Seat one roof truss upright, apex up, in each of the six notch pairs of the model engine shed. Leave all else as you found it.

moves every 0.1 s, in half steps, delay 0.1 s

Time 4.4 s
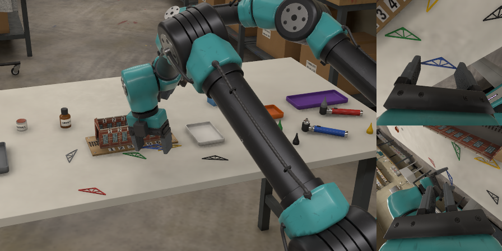C526 R484654606453565441554574539020 L481680578521597508590483460075

R499502498500500500508 L486456548531506465500
R490516485 L487458546534508468500
R479532471498500499509 L488462542536508471500
R477538464 L489468536532506476500
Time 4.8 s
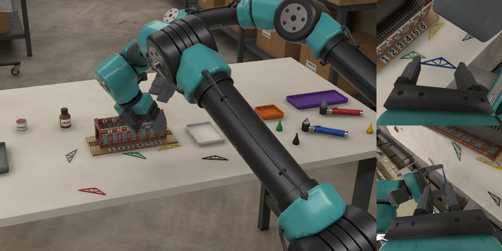C526 R484655605453566441554574539028 L479671587543587525583473451075

R481536463 L490476526524504482500
R485530466 L496488513513502491500
R489524474 L499498504505502497500
R494512486
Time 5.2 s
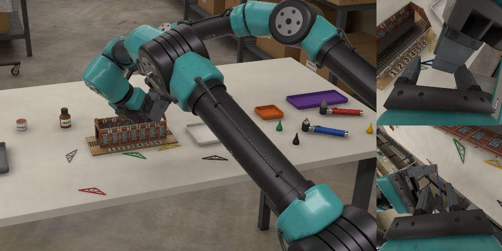C526 R479663596453565440554575538030 L477666593555574538578472443075

hold
hold
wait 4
R501500502500500500483
R505498506500500500470
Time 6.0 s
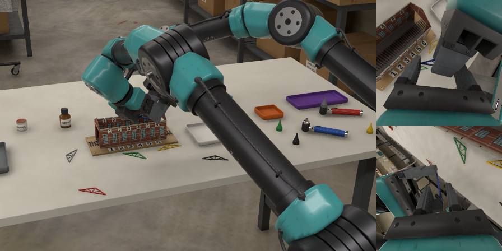C526 R478664595453565440554575538030 L477666593555574538577472443075

hold
R502500501
hold
hold
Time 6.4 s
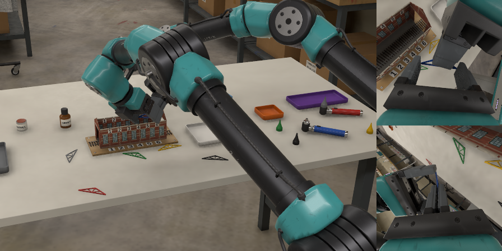C526 R479664596453565440554574538002 L477666593555574538577472443075

hold
L500500500500498500511
hold
hold
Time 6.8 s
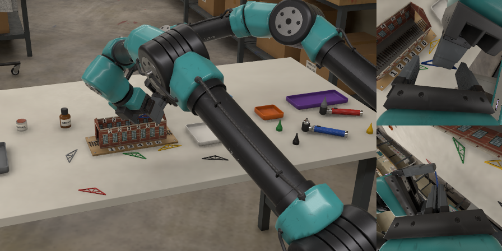C526 R479664596453565440555574539002 L477666593554574539578472444084

hold
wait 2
R510502517504502495500 L484482491497498497497
R517504534510504488500 L468466482492490491492
R512504539517508476500 L458466479477470479500
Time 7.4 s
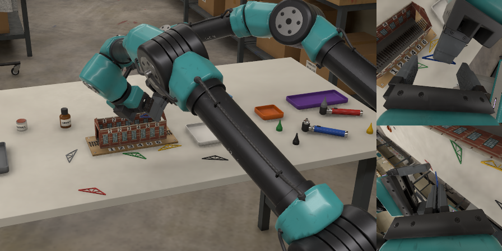C526 R480665597454566441556573539002 L476665593555574538578471444086

R503504534522510467500 L458478481462452466492
R499504533527512464500 L451480482453444461500
R498504535531514465500 L453480484452444459492
R496500536534516468500 L453480482451444461500
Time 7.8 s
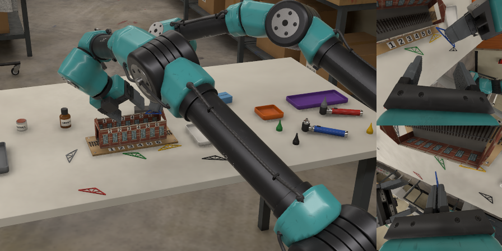C526 R481665606468585459575549545002 L465658588560571538579440488066

R496500536536518471500 L453480482452448463492
R497500539536518475500 L466484488463460470500
R495502538540518478500 L477492493475474480492
R497500541543520481500 L488494497486486490500
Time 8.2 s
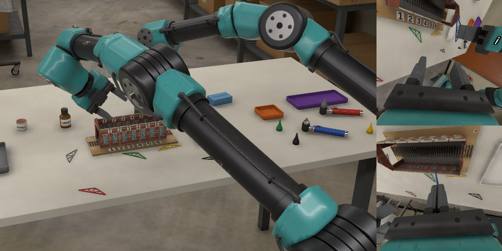C526 R481665613482597482587524544002 L457654585564567537560426531054

R495502538543518488500 L496500499495496496492
R495512532536514492500
R496528522526510495500 L500500500500500500492
R499538512515504498500
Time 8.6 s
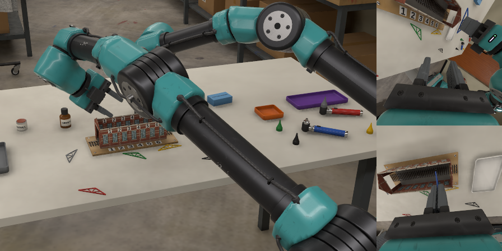C526 R480666621492599512593503536002 L455654584565567537555426539038

R501536504 L500500500502500501492
R500524500
hold
hold
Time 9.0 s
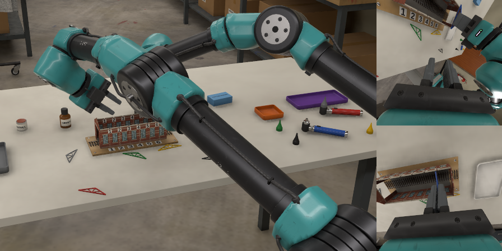C526 R479673622493598519594500534002 L455654584565567537555426538022

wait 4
R499506502497502497500
R499512504495502496500
R501512502
R502502501498500499500
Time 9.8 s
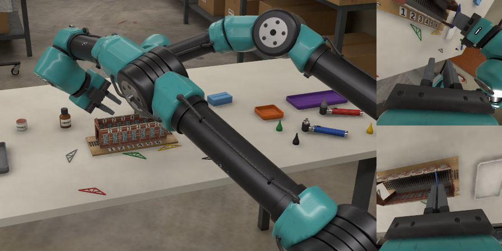C526 R479674623494598517594500533002 L455654584565567537555426538022

R500500500
hold
hold
R500504500
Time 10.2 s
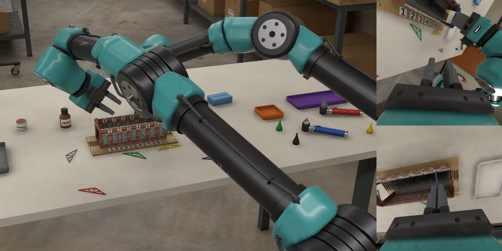C526 R479675623495599516594500533002 L455654584565567537555426538022

R498508499498500499500
R498508499
R500504500500502500500
R502506501500504500500
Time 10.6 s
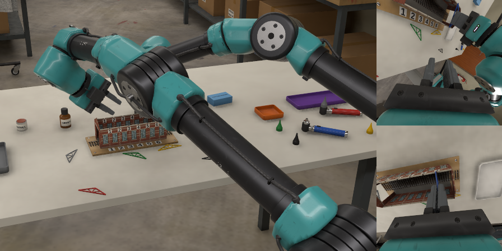C526 R479676623495599516594500533002 L455654584565567537555426538022

R502506501500506500500
R504504501498506499500
R504504501498508499500
hold
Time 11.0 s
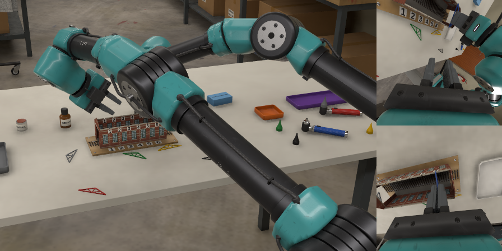C526 R479676623495599516596500529002 L455654584565567537555426538022

R504502501
R502502501502498499500 L500500500
R502504501502494499500
R502504501502492499500
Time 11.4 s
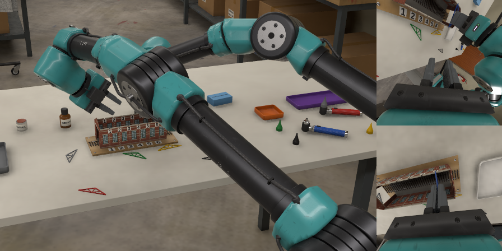C526 R479676623495599516596500530002 L455654584565567537555426538022

R504504501502492501500
R504504501502492501500
hold
R502500501
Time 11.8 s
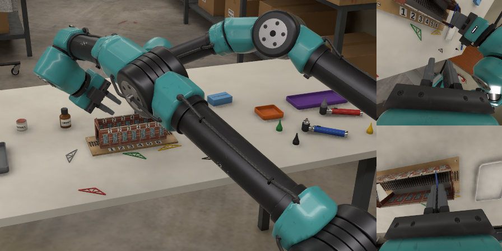C526 R480677623494598517594500535002 L455654584565567537555426538022

R500500500500502500500
R500502500500504500500 L500500500
hold
R500502500501502498500
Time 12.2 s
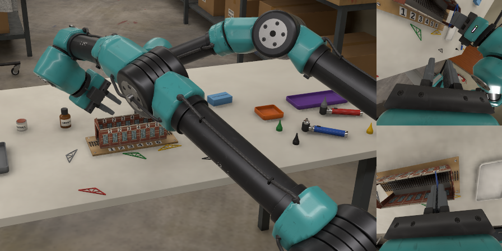C526 R480677623494598517594500533002 L455654584565567537555426538022

L500500500
R500502500500500500500
hold
hold
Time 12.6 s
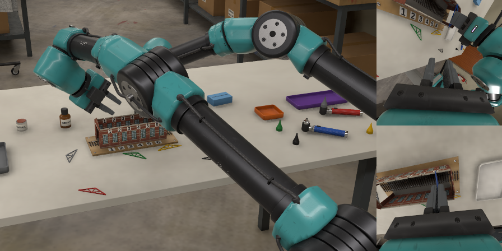C526 R480677623494598518594500533002 L455654584565567537555426538022

R500502500500500500513
hold
hold
hold
